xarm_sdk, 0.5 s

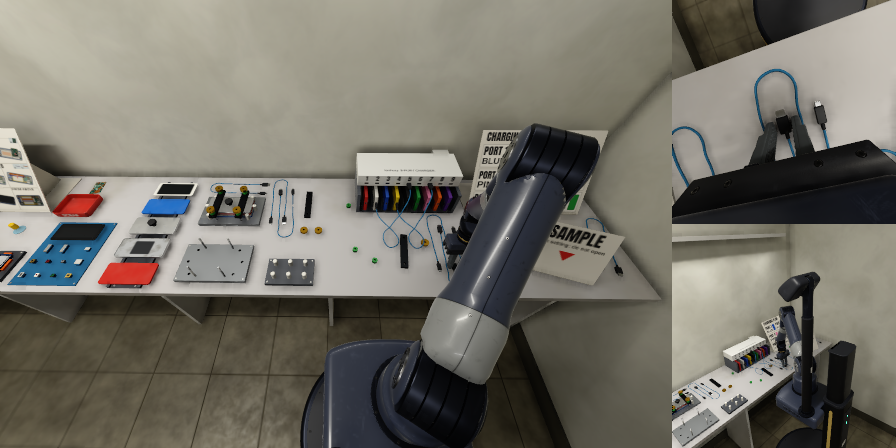R 431 -236 794, -17 -1 -99, 2 100 -1, 24. Base. Head 0 52. Camera 16 153 1541, 61 0 -79, 0 -100 0
arm.set_servo_cartesian([431.2, -236.0, 793.7, -179.4, -9.9, 178.8])
arm.set_gripper_position(184)
base.move(0.0, 0.0, 0.0)
head.move(0.0, 52.1)

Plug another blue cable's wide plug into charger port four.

arm.set_servo_cartesian([430.7, -236.4, 793.1, -179.5, -9.6, 178.8])
arm.set_gripper_position(0)
base.move(0.1, 0.0, 0.0)
head.move(-0.2, 51.9)
